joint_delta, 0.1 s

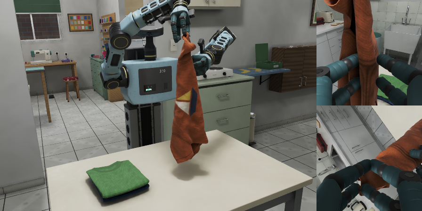R joints 141 3 -99 54 -92 104 85, 551 -91 525, 63 -37 -68, -44 55 -71, 0, tips 19 -3 131, 19 7 132, -19 -5 128, -19 -20 129. L joints 140 28 -130 100 -120 -14 -22, 552 -63 403, 43 -88 -17, -90 -44 0, 18, tips 19 17 131, 19 -17 131, -19 -17 131, -19 18 131. Torso joints 633. Base. Camera 1395 -575 548, -87 40 -27, 42 90 -4

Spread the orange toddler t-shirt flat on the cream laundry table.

Rt500528480i500461468m500471474r500535481 L498499501499500500499490t500495500i500506500m500506500r500495500 B500500500
